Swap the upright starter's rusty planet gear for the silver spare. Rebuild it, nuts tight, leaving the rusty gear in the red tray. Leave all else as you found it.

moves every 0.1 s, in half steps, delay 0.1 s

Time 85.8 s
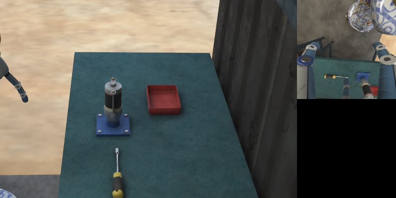C534 R399710551500600500535500594142t500418647i571541647m429541647e337622596

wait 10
R500496500t500506500i495497500m505497500
R500494500t500512500i490494500m510494500
Rt500511500i490494500m510494500
Rt500509499i491495499m509495499
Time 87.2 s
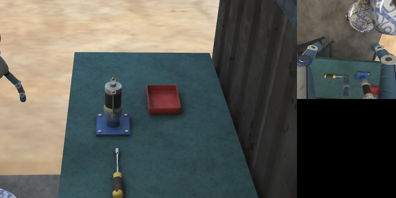C534 R399709551500600500535500594130t500427647i563536647m437536647e337622596

Rt500506500i491495500m509495500
Rt500505500i490495500m510495500
Rt500506500i490494500m510494500
Rt500507500i490494500m510494500 B505504500
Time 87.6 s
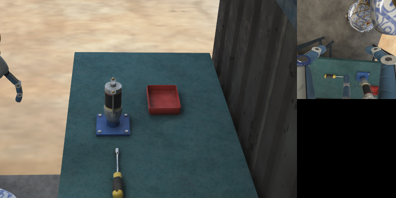C534 R400709551500600500535500594107t500436647i552530647m448530647e337622596

Rt500508500i490494500m510494500 B515510500
Rt500508500i490494498m510494498 B525517500
Rt500508500i490494494m510494494 B532523499
Rt500508500i490494490m510494490 B536527499
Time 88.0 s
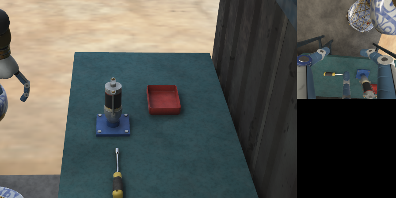C534 R409709553500600500535500594081t500446647i539523646m461523646e344622598

Rt500508500i489494488m511494488 B539528500
Rt500511495i490494492m510494492 B538527500
Rt500512491i490495496m510494496 B535525499
Rt500512489i491495499m509495499 B529521499
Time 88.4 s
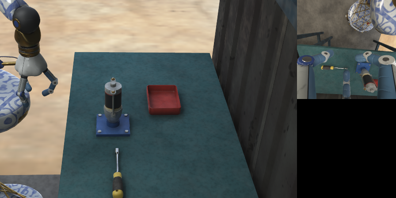C534 R426710558499600500535500594055t500455646i527516634m473516634e363622603

Rt500512490i490494499m510494499 B520514500
Rt500509494i495497499m505497499 B509506500
Rt500507498i495497500m505497500
Rt500505500m502499500
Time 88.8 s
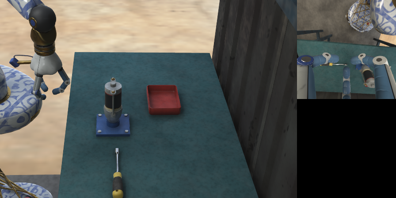C534 R436709560499600500535500594028t500472633i516510633m484509633e373622606

Rt500505500i498499500
Rt500506500
Rt500506500
Rt500505500
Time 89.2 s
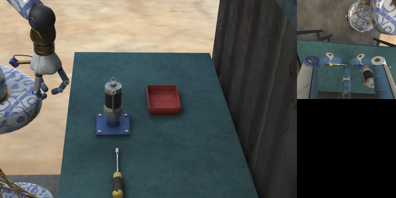C534 R436709560500600500535500594020t500479633i514508633m485509633e373622606

Rt500501498i497498498m503498498
Rt500501500i501500500m501500500
Rt500501500i501500500
hold
R500500500500502500500m499500500
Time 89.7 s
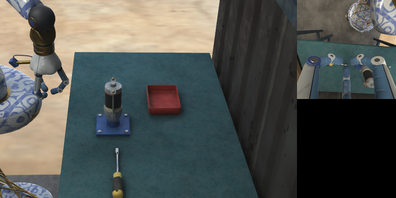C534 R436709560500600500535500594017t500482632i514508632m487508632e373622606

R502498502500506500500
R506498501500512500500
R509498502498518500500
R513498504498524500500
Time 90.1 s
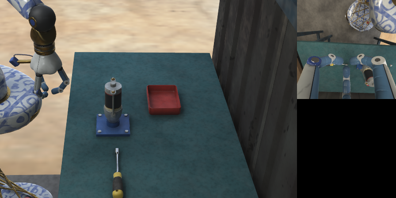C534 R437709560499600500539500592017t500483632i514508632m486508632e374622606

R515496505498532500500
R520496506498540498500
R522496510498546498500
R525496512500552498500
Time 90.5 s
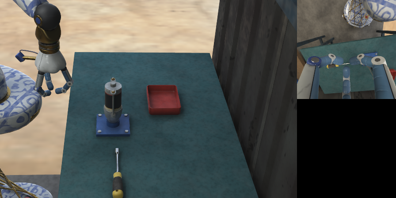C534 R440709561499600498560502580017t500483632i514508632m486508632e376622607

R529498511500556498500
R529498513498560498500
R532498516498566498500
R534498518500572498500
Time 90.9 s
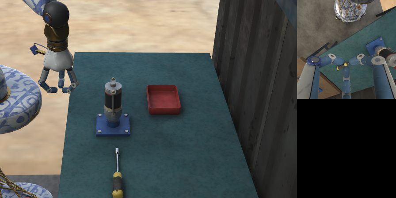C534 R446708564499600497587502549017t500483632i514508632m486508632e380623608

R536502518500576498500e524504499
R536502520499578496500e520504496
R537502521501580496500e522504498
R539504525501582496500e524506499
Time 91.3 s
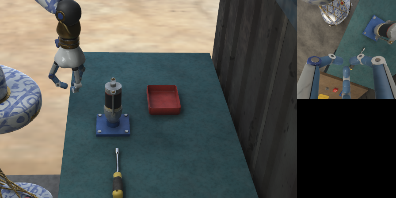C534 R453708568499600496600501494017t500483632i514508632m486508632e385624608

R537506525502584498500e526506499
R538506527502584498500e524506499
R536508528504584497500e526506499
R536510530504584497500e524506497
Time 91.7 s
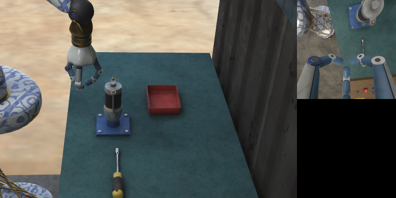C534 R462710574499600498577500437017t500483632i514508632m486508632e391625608

R534510530504584499500e524508495
R534508530504582499500e522508496
R532510529504578499500e522508496
R530510529506576501500e521508494
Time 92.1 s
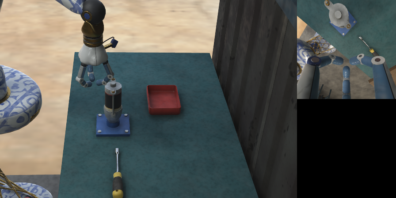C534 R469712581498600501526501403017t500483632i514508632m486508632e397627608

R528510529506572501500e519508494
R526508528504568501500e517506495
R523508526505564503500e517506493
R523506524507560503500e515508493
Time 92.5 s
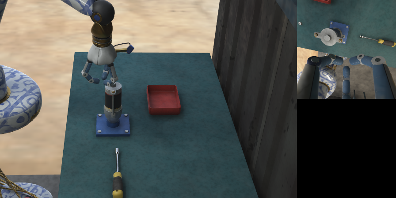C534 R475714586499600505478504403017t500483632i514508632m486508632e401628607

R520508521507554503500e513508493
R516506519505548503500e511506494
R514504518505542503500e509504496
R511504516505536503500e507504497
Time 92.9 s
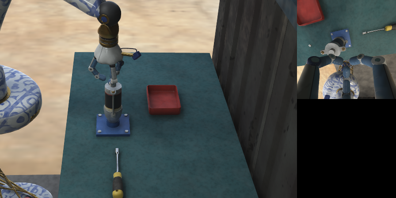C534 R480715592499600509439506421017t500483632i514508632m486508632e405630605

R509502513503528504500e506504497
R508502509502520502500e504502497
R505500505502514500500e502500498
hold
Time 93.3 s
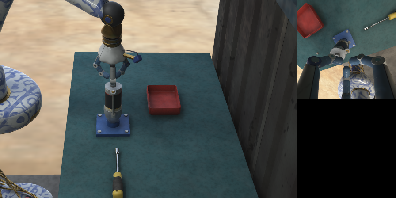C534 R482716595499599512421506439017t500483632i514508632m486508632e406631605

R500500500500502500500
hold
hold
hold
R500516500
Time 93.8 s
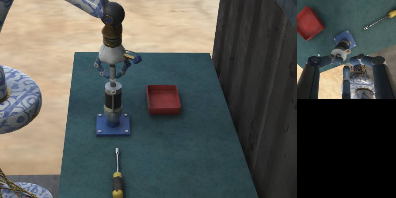C534 R482716595499599512418506443017t500483632i514508632m486508632e406631604

R502532500
R502544500
R502548500
R502540500
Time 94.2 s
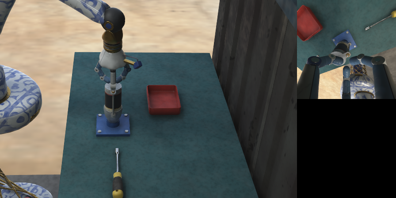C534 R483721595499599512418506443017t500483632i514508632m486508632e408632604

R500528500
R500514500
hold
hold
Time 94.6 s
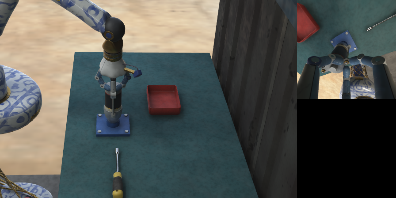C534 R483729595499599512418506443017t500483632i514508632m486508632e411633604

hold
R500498500500498500500t500503500i498499500m502499500
Rt500505500i496498500m504498500
Rm504498500
R500500500500498500500t500504500i496498500m504498500
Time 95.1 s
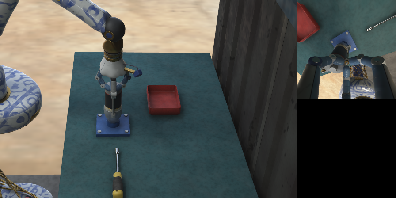C534 R483729595499599512418506442013t500486632i513507632m487507632e411633604

Rt500504500i496498500m504498500
R500500500500490500500t500504500i496498500m504498500
R498500500501452494500t500499500i501500500m504498500
R498500500500410488500t500503497i495497496m505497496
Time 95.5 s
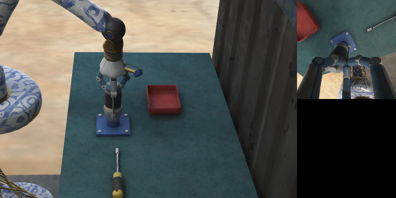C534 R483729595499599512421506440005t500490633i510506633m491505633e411633603

R500502500499390486500
R502502500501384485500m504499496
R500500500502382487500t500504498i493495495m505498496
R500502500500382488500m507497495
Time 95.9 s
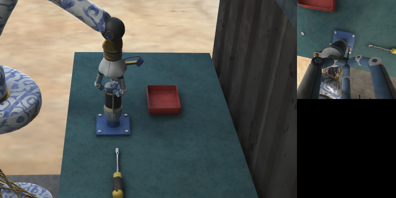C534 R483729595499599512484512402005t500490632i510506633m491505633e410633600

R500502500499382486500t500504498i493496495
R500502500501382485500t500505497i492495494m508496494
R500502502501382485500
R500502502501384485500t500506496i491495493m509495494e495504472
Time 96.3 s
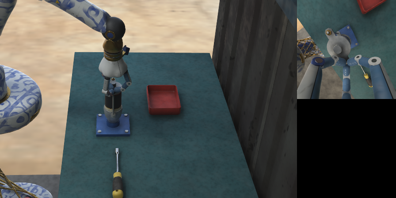C534 R483729595499599512567510427005t500490632i509505633m491505632e409633597

R500502502501384485500
R500502502502382487500t500507496i490494492m510494493
R498502502500382488500t500507495i489493491m511494492
R498502502499382486500
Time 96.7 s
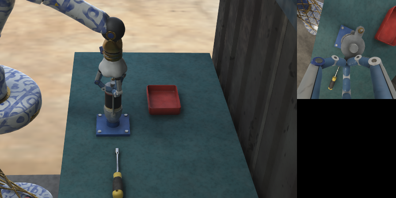C534 R483728595499599512600500505005t500490632i509505633m491505632e408634591

R498502502501384485500t500508494i488492489m512493490
R498502502502382487500t500509494i488492489m513493489
R498504502500382488500i487491488m514492488
R498502502499382486500
